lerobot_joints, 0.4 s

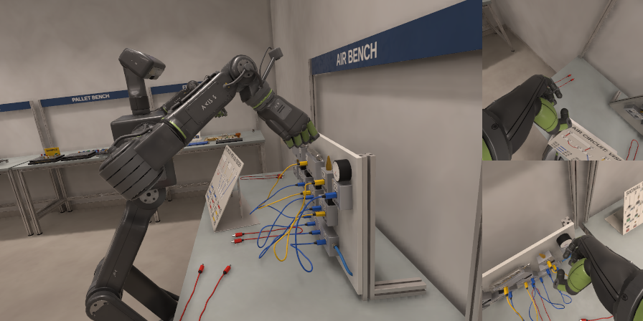R joints 91 97 -58 114 89 -84 97, 406 -440 413, 43 55 -72, 48 -81 -34, 15, tips 17 26 106, 17 68 108, 6 44 74, -10 40 66, -21 39 60. L joints 118 95 -84 105 -83 85 -104, 404 440 410, 25 -65 -72, -68 -64 35, 14, tips 17 -27 106, 17 -67 108, 7 -44 74, -10 -41 65, -21 -39 60. Torso joints 460. Base. Camera 90 -1081 554, 24 94 -25, 96 -27 -11
{"right_j1.pos": 91.1, "right_j2.pos": 96.8, "right_j3.pos": -57.9, "right_j4.pos": 113.7, "right_j5.pos": 88.8, "right_j6.pos": -84.0, "right_j7.pos": 96.8, "right_grip.pos": 15, "right_thumb_x.pos": 17.1, "right_thumb_y.pos": 26.0, "right_thumb_z.pos": 106.2, "right_index_x.pos": 17.5, "right_index_y.pos": 67.8, "right_index_z.pos": 107.7, "right_middle_x.pos": 5.9, "right_middle_y.pos": 44.0, "right_middle_z.pos": 74.3, "right_ring_x.pos": -10.0, "right_ring_y.pos": 40.3, "right_ring_z.pos": 66.5, "right_little_x.pos": -21.5, "right_little_y.pos": 39.0, "right_little_z.pos": 60.0, "left_j1.pos": 118.4, "left_j2.pos": 95.1, "left_j3.pos": -84.3, "left_j4.pos": 105.2, "left_j5.pos": -82.5, "left_j6.pos": 85.1, "left_j7.pos": -104.2, "left_grip.pos": 14, "left_thumb_x.pos": 17.2, "left_thumb_y.pos": -26.6, "left_thumb_z.pos": 106.1, "left_index_x.pos": 17.2, "left_index_y.pos": -67.3, "left_index_z.pos": 107.5, "left_middle_x.pos": 6.6, "left_middle_y.pos": -43.5, "left_middle_z.pos": 74.0, "left_ring_x.pos": -9.7, "left_ring_y.pos": -40.7, "left_ring_z.pos": 65.4, "left_little_x.pos": -21.4, "left_little_y.pos": -39.1, "left_little_z.pos": 59.7, "t1.pos": 459.6, "forward.pos": 0.0, "left.pos": 0.0, "turn_left.pos": 0.0}

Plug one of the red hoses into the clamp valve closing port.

{"right_j1.pos": 89.5, "right_j2.pos": 107.9, "right_j3.pos": -66.4, "right_j4.pos": 117.9, "right_j5.pos": 103.9, "right_j6.pos": -70.8, "right_j7.pos": 70.7, "right_grip.pos": 19, "right_thumb_x.pos": 17.0, "right_thumb_y.pos": 23.5, "right_thumb_z.pos": 106.2, "right_index_x.pos": 16.5, "right_index_y.pos": 71.0, "right_index_z.pos": 107.7, "right_middle_x.pos": 5.9, "right_middle_y.pos": 44.0, "right_middle_z.pos": 74.3, "right_ring_x.pos": -10.0, "right_ring_y.pos": 40.3, "right_ring_z.pos": 66.6, "right_little_x.pos": -21.1, "right_little_y.pos": 39.1, "right_little_z.pos": 60.3, "left_j1.pos": 118.4, "left_j2.pos": 95.1, "left_j3.pos": -84.3, "left_j4.pos": 105.2, "left_j5.pos": -82.5, "left_j6.pos": 85.1, "left_j7.pos": -104.2, "left_grip.pos": 14, "left_thumb_x.pos": 17.2, "left_thumb_y.pos": -26.6, "left_thumb_z.pos": 106.0, "left_index_x.pos": 17.7, "left_index_y.pos": -67.6, "left_index_z.pos": 107.5, "left_middle_x.pos": 6.6, "left_middle_y.pos": -43.6, "left_middle_z.pos": 74.1, "left_ring_x.pos": -9.8, "left_ring_y.pos": -40.8, "left_ring_z.pos": 64.8, "left_little_x.pos": -20.8, "left_little_y.pos": -38.7, "left_little_z.pos": 59.4, "t1.pos": 459.6, "forward.pos": 0.1, "left.pos": -0.1, "turn_left.pos": 0.0}
